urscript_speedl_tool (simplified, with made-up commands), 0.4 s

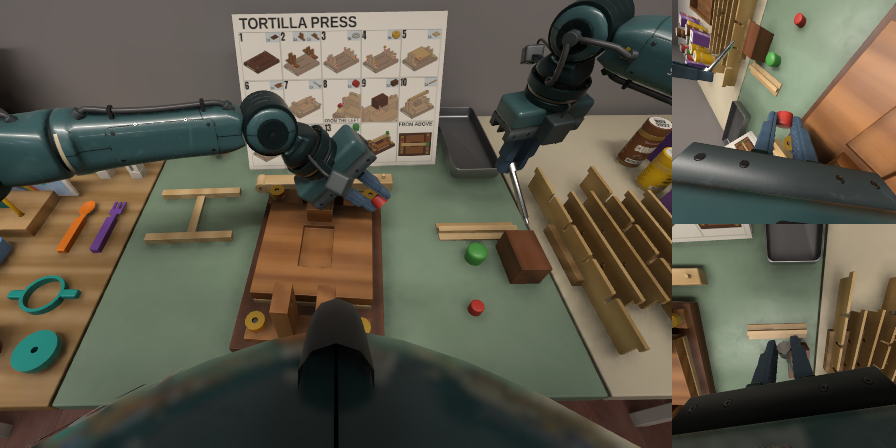R 283 352 414, 2 100 8, 97 -4 22, 19. L 62 378 361, 69 72 11, -69 69 -23, 21. Base. Head 0 51. Camera 504, 0 78 63, 100 0 0

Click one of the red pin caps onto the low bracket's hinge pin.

right: speedl(in_tool([0.031, -0.123, 0.051, 0.43, -0.10, 1.58]), a=5)
right: rq_move(255)
left: speedl(in_tool([-0.169, 0.110, -0.197, -0.03, 0.22, -1.62]), a=5)
left: rq_move(255)
set_base([0.000, 0.000, 0.000])
set_head([0.00, 0.00])
